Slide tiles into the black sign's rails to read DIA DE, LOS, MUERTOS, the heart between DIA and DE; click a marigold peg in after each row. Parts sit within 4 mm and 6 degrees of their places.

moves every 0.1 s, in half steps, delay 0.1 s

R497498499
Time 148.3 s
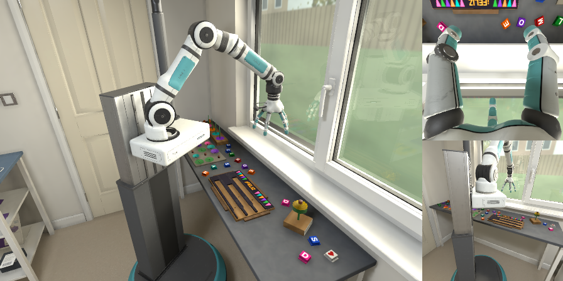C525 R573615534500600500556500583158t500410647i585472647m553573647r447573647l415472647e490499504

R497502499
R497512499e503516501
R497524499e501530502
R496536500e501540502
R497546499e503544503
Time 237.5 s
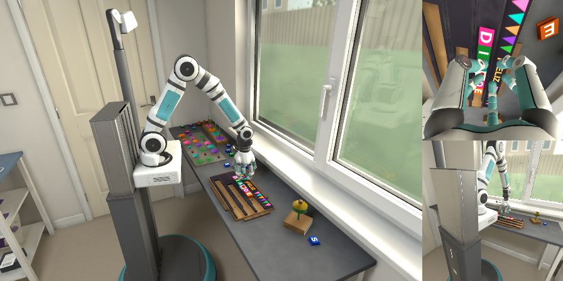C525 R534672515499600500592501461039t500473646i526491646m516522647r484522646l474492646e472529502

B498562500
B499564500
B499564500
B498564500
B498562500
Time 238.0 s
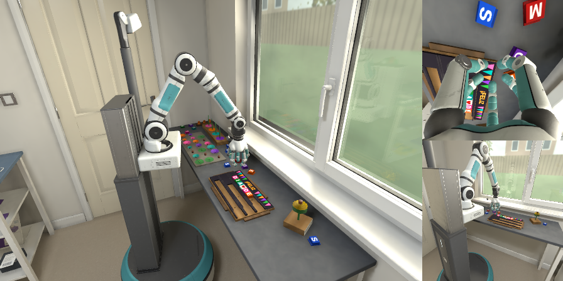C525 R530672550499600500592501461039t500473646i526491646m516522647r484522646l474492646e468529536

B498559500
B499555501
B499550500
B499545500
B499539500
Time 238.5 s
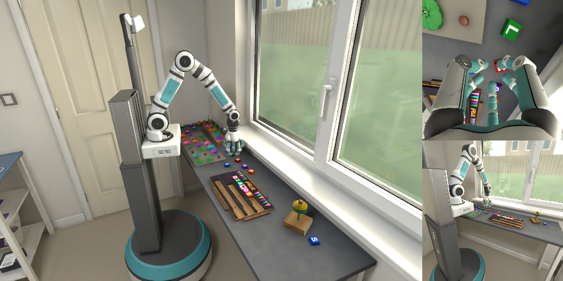C525 R526672580499600500592501461039t500473646i526491646m516522647r484522646l474492646e464529568

B499531500
B499523500
B500516500
B500508500
hold
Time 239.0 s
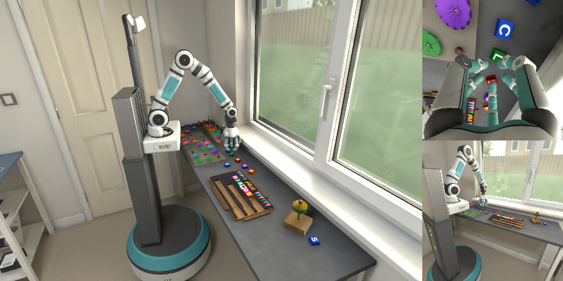C525 R525672594500600500592501461039t500473646i526491646m516522647r484522646l474492646e462529583

hold
hold
hold
R498486501m499499500
R496472502t500503500i498501500m498497500r502498500l503501500
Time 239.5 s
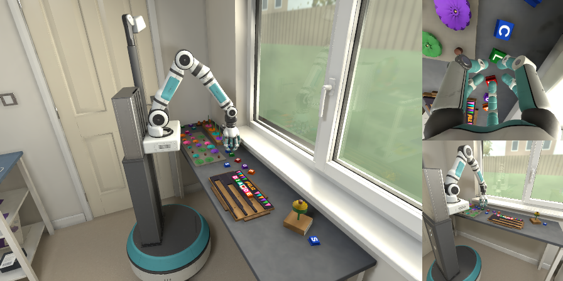C525 R524672594499600500592501461039t500473646i526491646m516522647r484522646l474492646e462529584

R486452517500498500500t500505498i492503497m495493497r505494497l508502497
R474438540500494500500t500500501i499500500m499499500r501500500l501500500
R455442567503490501500t500501500i499500500m499499499r501499500l501500500
R436458589503488501500t500507497i490503496m493491495r506492496l510503496
R422478597503486501500t500501500i501500501m501501501r499501501l499500501
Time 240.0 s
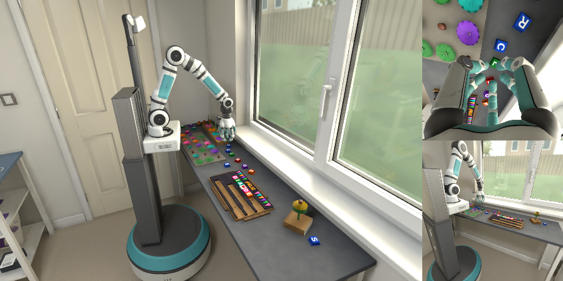C525 R517658606500600501594501466032t500475646i522492646m513519646r486520646l477493646e450524585

R412492597503484503500t500501499i498501499m499499499r501498499l502501499
R406498595503484503500t500496502i506498503m504505503r497504503l494498503
R402500595503486503500
R404500594505486502500
R409500596505484502500
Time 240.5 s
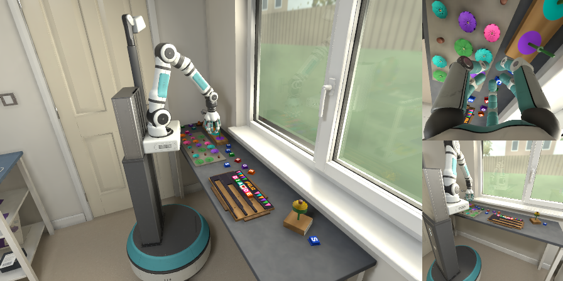C525 R493657633498600502598502480031t500476646i522492647m513519646r486519646l477493647e438520590

R417500599505484502500
R425500604505486502500
R439500610503486503500
R452500615503484501500
R465500620504484500500
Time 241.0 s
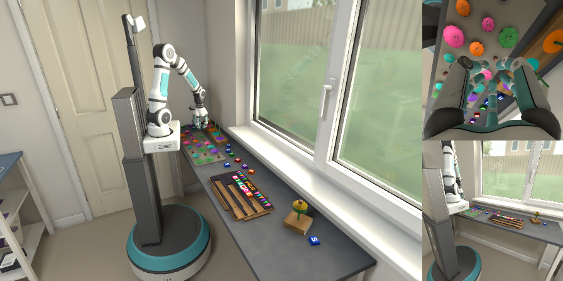C525 R473657662497600504600503495032t500476646i523492647m514519646r486519647l477492647e434521599

R475498624505484502500
R489498629505486502500
R498500632504486500500
R504500634504484500500
R506500635505484502500
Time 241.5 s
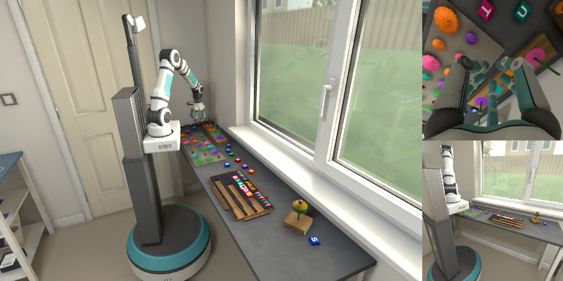C525 R468657698496600506600503509032t500476646i523492647m514519646r486519647l477492647e437530618

R506500635504486500500
R503502632504486500500
R495512629504488500500
R488526619504492500500
R486540593
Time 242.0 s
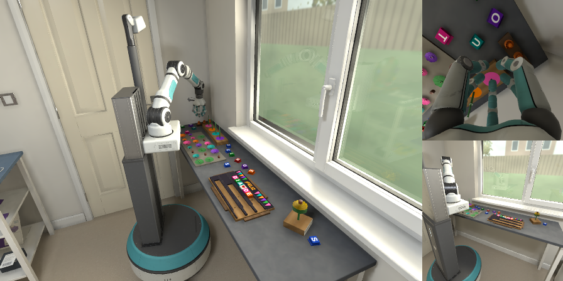C525 R469659735495600508597504522032t500476646i523492647m514519646r486519647l477492647e441549641

R489548566
R493552534
R496548511
R500532500
R501518497
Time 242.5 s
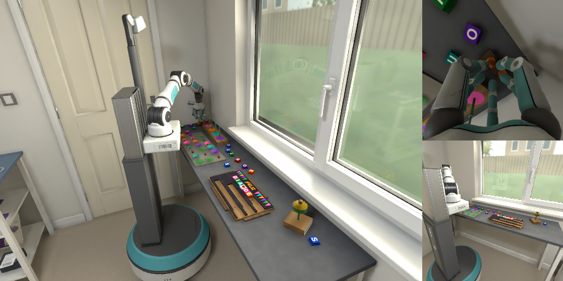C525 R467672747494599508597504523032t500476646i523492647m514519646r486519647l477492647e442566653

R501508497
R498502496
hold
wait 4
R500496496
hold
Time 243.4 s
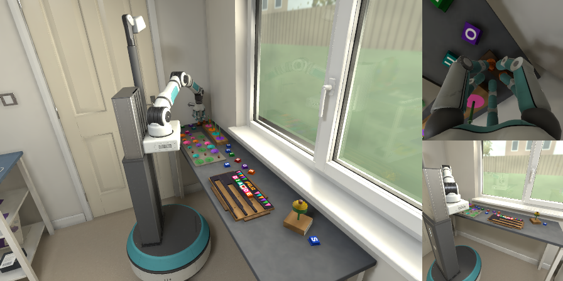C525 R467674747494599509597503523032t500476646i523492647m514519646r486519647l477492647e442567653

hold
hold
R496498500
R491498500
R491502500
R495508498
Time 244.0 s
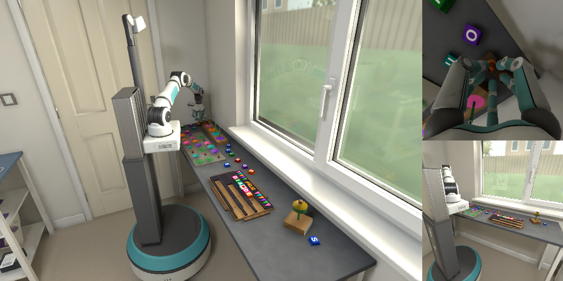C525 R466674747494599509597503523032t500476646i523492647m514519646r486519647l477492647e442567653

R497518499
R497524499
R499520498
R499510498
hold
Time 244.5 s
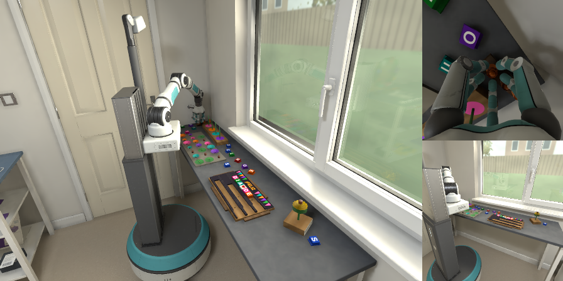C525 R465679748494599509597503523032t500476646i523492647m514519646r486519647l477492647e442570654

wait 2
R498498496t500503500i496502500m498498500r502497500l504501500
R498500496t500506500i493503500m496495500r504494500l507502500
Rt500509500i490503500m494492500r506492500l510503500
Rt500505500i494502499m497496500r503495499l506502499
Rt500501500i498500499r501499499
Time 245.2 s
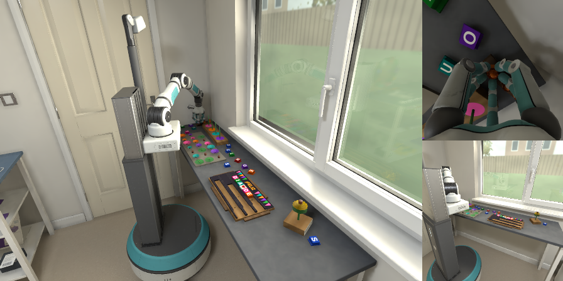C525 R465680747494599509597503523022t500481647i518494647m511515647r489515647l482494647e442570654

Rt500507496i488504493m493491494r507490493l512504493
R499498498t500515491i477507486m487482486r514481486l522507486
R499490498t500521487i470510478m483476479r518475479l529509479
R499482498r517476480
R501476497t500519488i472510479m483478481
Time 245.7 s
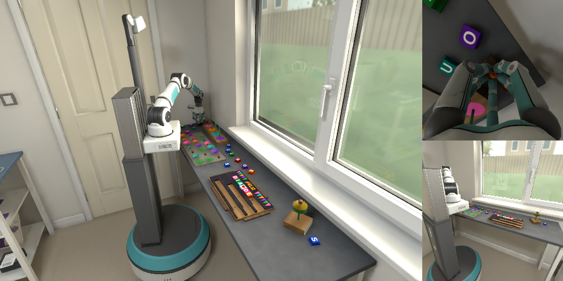C525 R465679747494599509597503523017t500483646i516495647m510513646r491513646l484495646e442570654

R500470496
R498456496
R499440494
R507428471
R514426442
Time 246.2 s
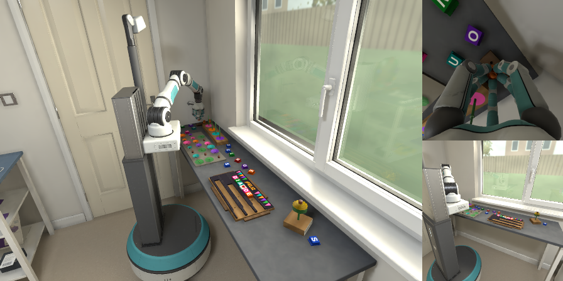C525 R466669747495599509597503523016t500483646i515495646m510513646r491513646l484495646e441564652

R525430406500502500500
R532436379
R536456362499504498500
R537478355497504499500
R539492354498504501500
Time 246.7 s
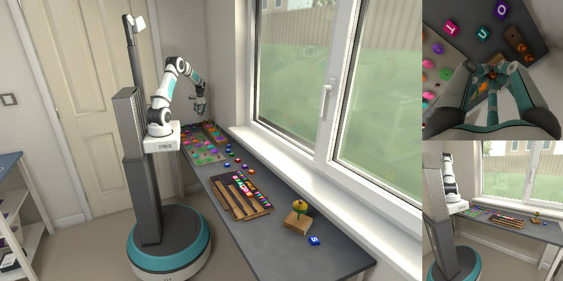C525 R473652720495599510598502521016t500483646i515495646m510513646r491513646l484495646e441540631

R539498354
R539500354498502501500
R539498354497504499500
R539498354497504499500r515476481l528507480
R539500354
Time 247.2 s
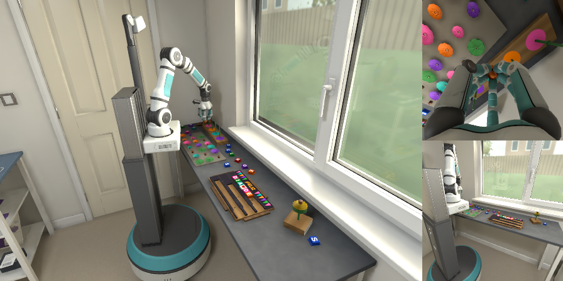C525 R484651680495599510598503518016t500483646i515495646m510513646r491513646l484495646e440526608

R539500354498502501500
R539498354497504499500
R539498354497504499500
R539500354497504499500
R541500353497504499500
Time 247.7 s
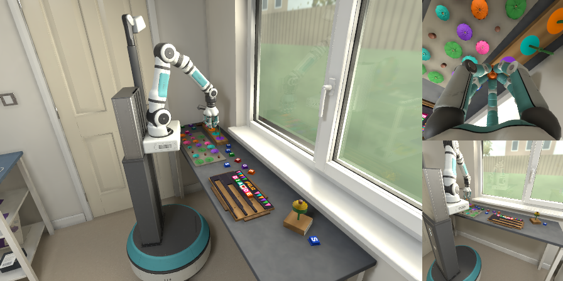C525 R494651641496599510599503515016t500483646i515495646m509513646r491513646l484495646e436520590

R541498353
R541498353498502501500
R541500353498504501500
R543500353497504499500
R543498353497504499500
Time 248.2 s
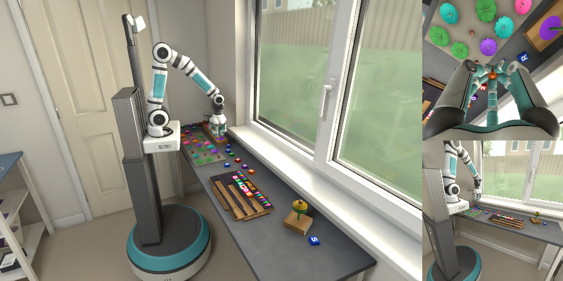C525 R505651601495599511599503511016t500483646i515495646m509513646r491513646l484495646e435519580

R540498352497504499500
R540500352
R542500351497502499500
R543500353497504499500
R543498353
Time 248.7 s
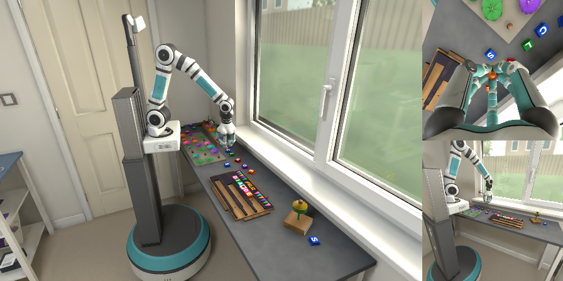C525 R516651561496599511600503508016t500483646i515495646m509513646r491513646l484495646e444521571

R542498351497504499500
R542500351
R540502352498504501500
R540510352
R541522353497502499500
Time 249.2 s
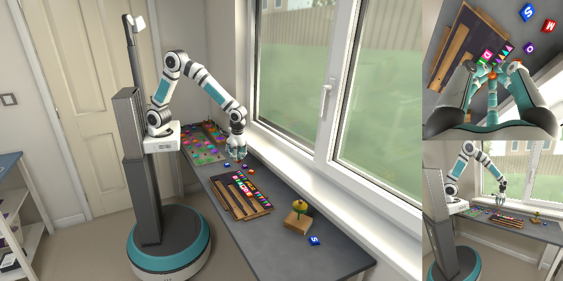C525 R526651521497599511600503505016t500483646i515495646m509513646r491513646l484495646e457529555

R541538353497502499500
R539548359497502499500
R532554383497502499500
R523554413
R513554451
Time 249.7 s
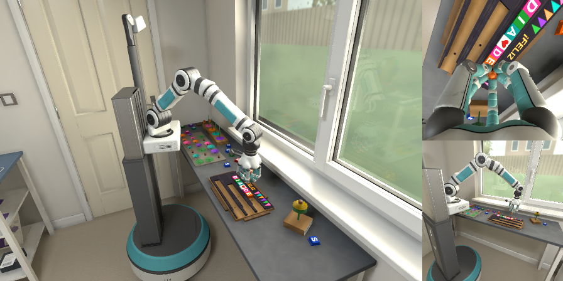C525 R537662484497599510600503503016t500483646i515495646m509513646r491513646l484495646e470549534

R505552482
R501538497
R501522502
R499508503
hold
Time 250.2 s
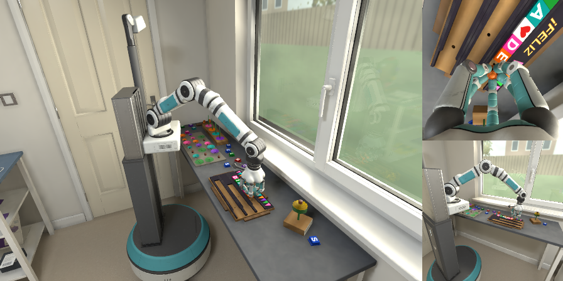C525 R538673477497599510600503503016t500483646i515495646m509513646r491513646l484495646e474558528

R498498501
hold
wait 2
R497498503
R498498505
Rt500520487i472511479
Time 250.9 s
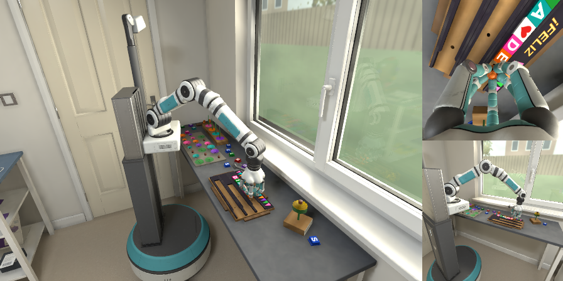C525 R538674477497600509600503503016t500483646i515495646m509513646r491513646l484495646e474558528

hold
hold
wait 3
R500504504
R503512507
R503514507
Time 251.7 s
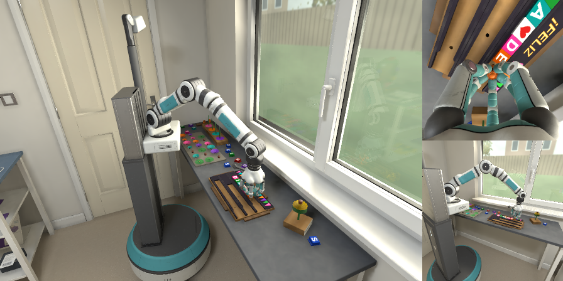C525 R539675478497600509600503503016t500483646i515495646m509513646r490513646l484495646e475558528

R502514506
R499514503
R499514503
R498510501
R499510503
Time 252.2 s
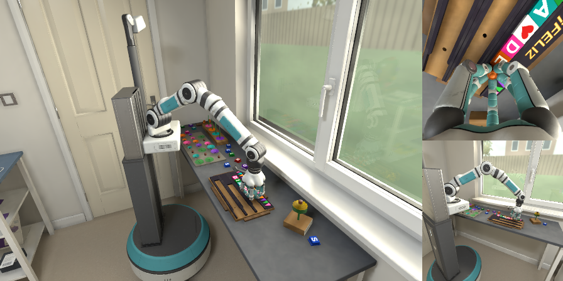C525 R539679478497600509600503503016t500483646i515495646m509513646r490513646l484495646e476560528

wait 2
R499502503t500515491i478508486m488483487r512482487l522505486
R499500503t500505497i492503496m496494496r504493496l508502496
R499498503t500499500i501500500m500501500r499500500l499500500
hold
R496488502497500499500m500501500r500501500
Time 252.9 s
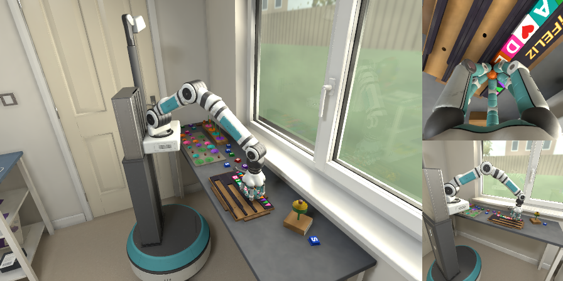C525 R540679478497600509600503503020t500482646i517494647m510514646r489514647l483494647e476561528

R496478502493500499500t500500499i500500499l500500499
R497474503488500497500t500497499i502499499m502502499r499502499l498499499
R497476503487500495500t500497500i504499500m502502500r498503499l496499500
R497484503491500495500m503503500r498503500
R498494501t500499502i503499501m502502501
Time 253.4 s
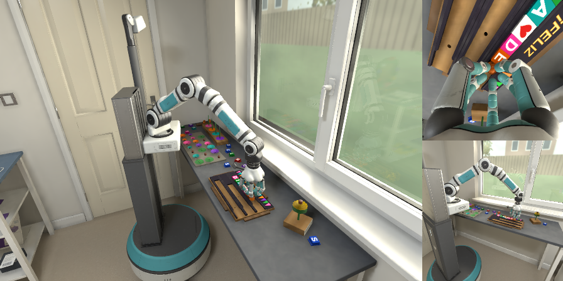C525 R539674479500600501600500502025t500479645i519494646m511516646r488516646l480493646e474555531

Rt500499501
hold
Rt500502500i498500500m499499500r501499500l502500500
Rt500505500i495501500m497496500r503496500l505502500
Rt500509500i491503500m495493500r505494500l508503500
Rt500505500i495502500m497496500r503496500l505502500
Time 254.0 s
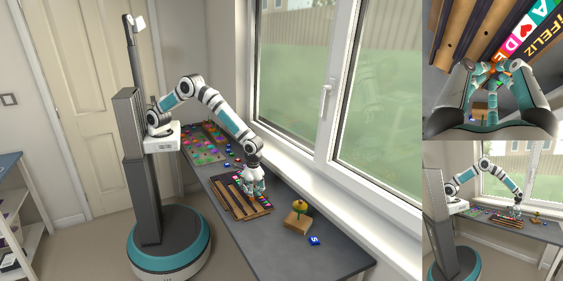C525 R539674479500600501600500503025t500480647i520494647m512517647r488516646l480493647e474554531

Rt500505500i494502500m497495500r503496500l505502500
Rt500502500i497501500
Rt500507496i490503494m494492494r505492495l510503494
Rt500501500i498501500m499498500r501499500l502500500
Rt500502499i496501498m498497498r502497498l503501498
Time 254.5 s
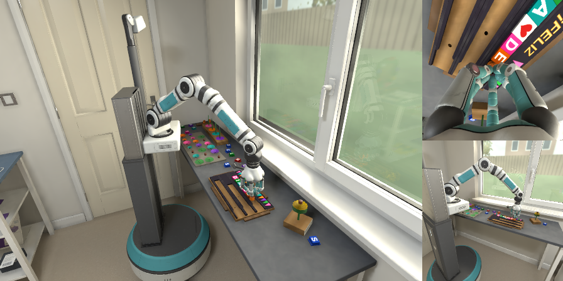C525 R539674479500600501600500503008t500488646i511496646m507510646r493510646l488496646e474554531

Ri496501499m498497499l503501499
R498500501498500501500t500501500i499500499m499499500r500500501l501500500
R498508501i497501498m499499499r501499499l502500499
R499518503t500503499i495502497m498497498r502497498l504501498
R498524501t500501500i499500500m500499500r501499500l501500500
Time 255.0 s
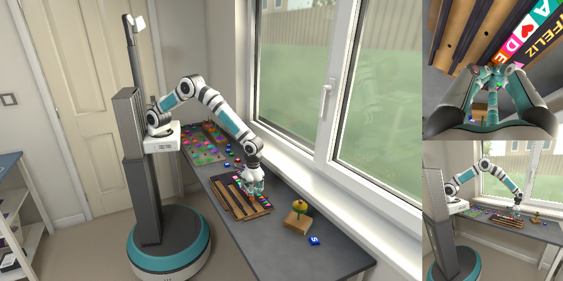C525 R539676479500600500600500503008t500488647i511496646m507510646r493510646l488496646e474555531

R498528501t500502499i497501499m498497499r502498499l503501499
R496528502t500505497i492503496m495494496r504494496l508502496
R496534502
R496532502
R496526502
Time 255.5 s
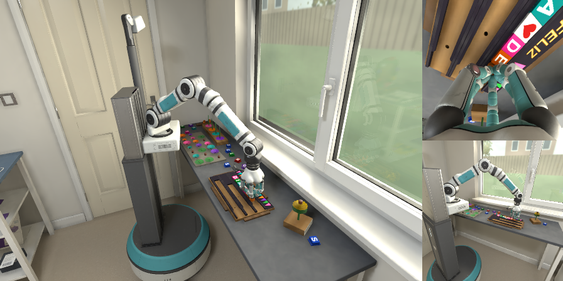C525 R539677478500600499600500503007t500489646i511496646m507509646r493509646l488496646e475556531

R496512502
R496498502
R498496501
Ri493502496
hold
hold
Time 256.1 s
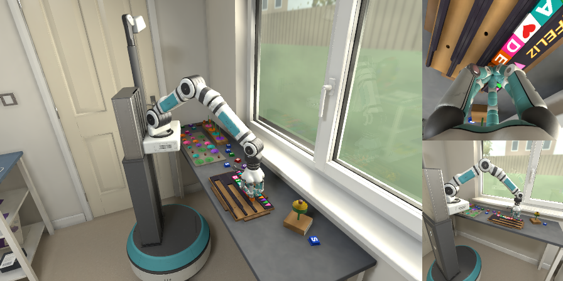C525 R539677478500600500600500503005t500490646i510497646m506509646r493509645l489497646e475555531

R496492502t500502498i495501497m497496497r502497498l505502497
R497484508t500494500i504499499m503503499r498504500l496499499
R495482528500504500500t500486501i513496501m508511501r492511501l487496501
R493484553500508500500t500484501i515495501m510513501r491513501l485495501
R488490588500512500500
R485494616500516500500
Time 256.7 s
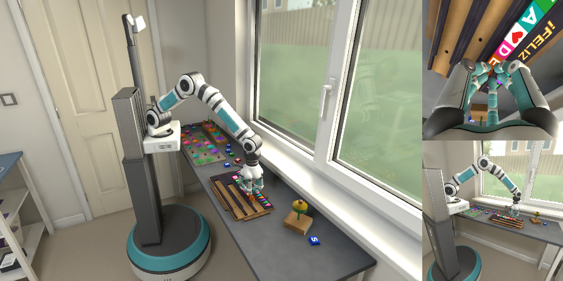C525 R539674484500600500600500499026t500478646i519494646m512516646r488517646l480494646e473551535

R482496630500518500500i503499500
R481498632502520499500
R481498632502520499500
R481498631500520500500
R481498631500518500500
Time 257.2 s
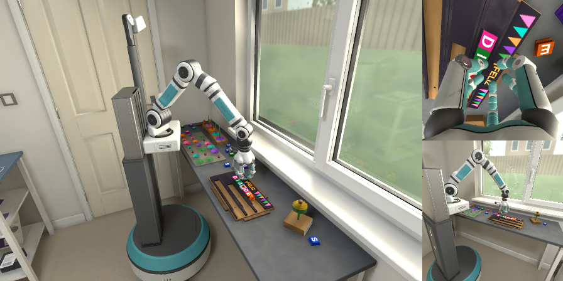C525 R535673519500600500598500482039t500472646i526491646m516522646r484522646l474491647e470539551

R481500632503518501500
R483500632503520501500
R482498630502520499500
R482498630502518499500
R482498630502518499500
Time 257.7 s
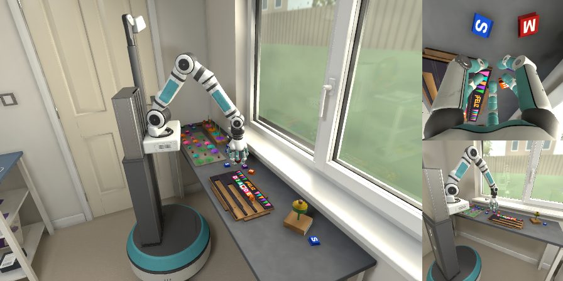C525 R530673555500600499593500464039t500472646i526491646m516522646r484522646l474491647e466532568

R484498629502516499500
R483502627503514501500
R486512613503508501500
R487522591
R493524553
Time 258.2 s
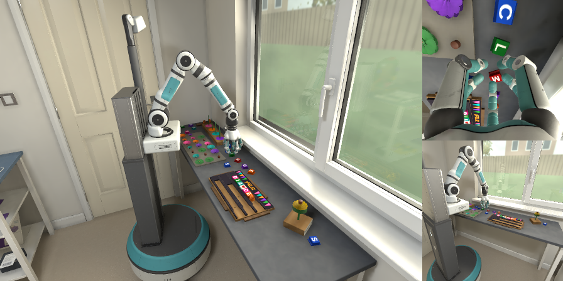C525 R526675590500600499588500452039t500472646i526491646m516522646r484522646l474491647e465531583

R497518523502502499500
R500508504
R499502498
hold
hold
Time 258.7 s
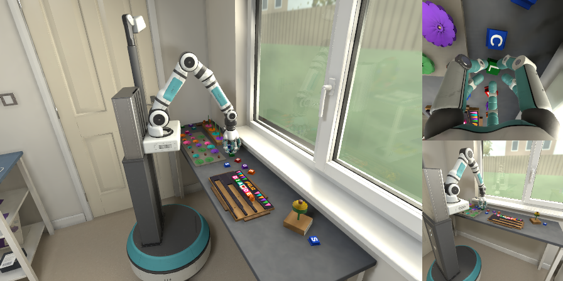C525 R525679598500600500587500451039t500472646i526491646m516522646r484522646l474491647e467533587

hold
hold
R500500496
hold
hold
hold
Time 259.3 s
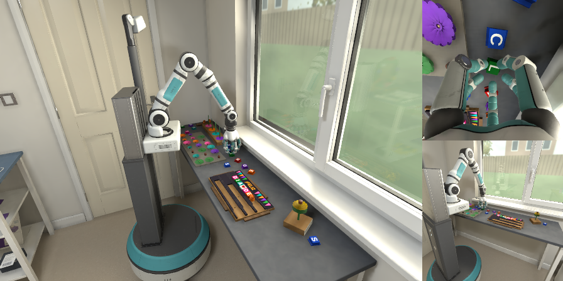C525 R525679598500600500587500451039t500472646i526491646m516522646r484522646l474491647e468533586

R499502498
R499508498500498500500
R501516497
R501524497
R499520498
R499510498
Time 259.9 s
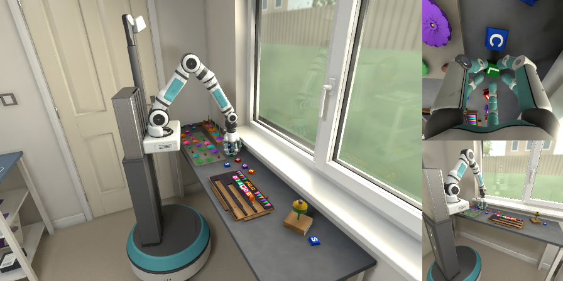C525 R525683598500600500588500452039t500472646i526491646m516522646r484522646l474491647e470535587

R497504499
hold
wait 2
Rt500503500i497501500m498498500r501498500l503501500
R498500496t500505500i496502500m497496500r502497500l505502500
Ri496502500r502497500
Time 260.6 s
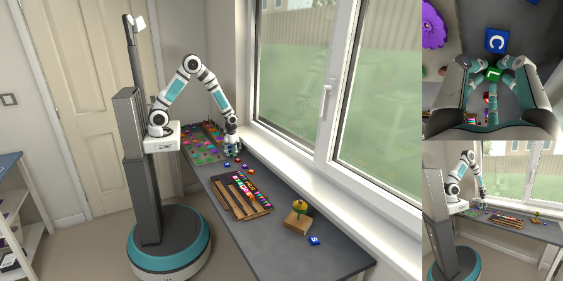C525 R525685598500600500588500452038t500473646i526492646m516522647r484522646l474492647e472536587

Rt500505500i495502500m497496500r503497500l505502500
Rt500504500i499500500m497496500r503496500l504501500
R499496498t500502499i496501498m497497498r502497498l505502498
R499488498t500504497i491503495m494493495r505493496l509503495
R499476494t500505497i489504495m493491494r506492495l510504494
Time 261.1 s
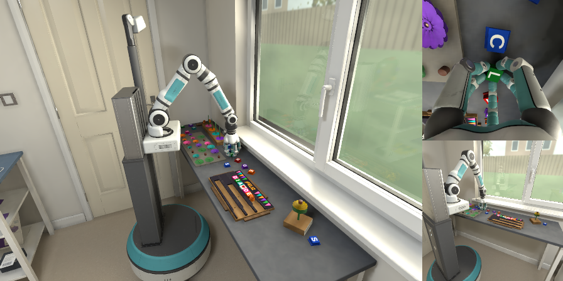C525 R525685597500600500588500452030t500478647i523493647m514519648r486519647l479493648e472536587

R499456477r506493496
R502440454501498502500
R502446420499496503500i491504495m494492495r505494496
R506462393499494503500m494491495l510505494
R506480379500494504500
